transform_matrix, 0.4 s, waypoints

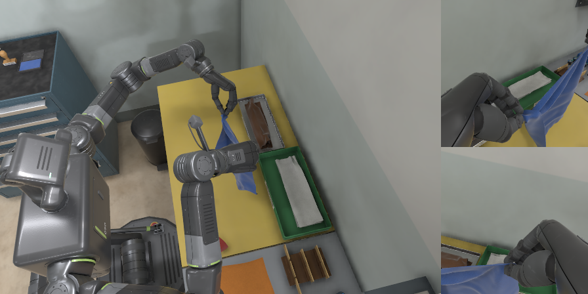R 549 33 338, 20 47 -86, 98 -11 16, 0, tips 15 39 125, 21 50 126, 3 48 125, -12 47 122, -28 49 109. L 537 241 265, -15 -60 -78, -94 33 -7, 0, tips 16 -44 122, 21 -57 125, 4 -54 124, -13 -52 122, -28 -53 109. Base. Camera 431 -357 1037, 7 51 -86, 97 -23 -6
right matrix: 0.019 0.980 0.198 0.549 0.877 -0.111 0.467 0.033 0.479 0.165 -0.862 0.338; gripper: 0.000; thumb: 0.015 0.039 0.125; index: 0.021 0.050 0.126; middle: 0.003 0.048 0.125; ring: -0.012 0.047 0.122; little: -0.028 0.049 0.109
left matrix: -0.302 -0.941 -0.152 0.537 -0.725 0.331 -0.604 0.241 0.619 -0.072 -0.782 0.265; gripper: 0.000; thumb: 0.016 -0.044 0.122; index: 0.021 -0.057 0.125; middle: 0.004 -0.054 0.124; ring: -0.013 -0.052 0.122; little: -0.028 -0.053 0.109
base: 0.000 0.000 0.000

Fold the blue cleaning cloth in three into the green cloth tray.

right matrix: -0.002 0.975 0.221 0.550 0.940 -0.073 0.332 0.035 0.340 0.209 -0.917 0.365; thumb: 0.017 0.057 0.119; index: 0.020 0.040 0.122; middle: 0.004 0.044 0.123; ring: -0.012 0.048 0.122; little: -0.028 0.050 0.109
left matrix: -0.187 -0.968 -0.164 0.540 -0.646 0.247 -0.722 0.210 0.740 -0.029 -0.672 0.233; thumb: 0.016 -0.051 0.120; index: 0.020 -0.050 0.123; middle: 0.004 -0.053 0.124
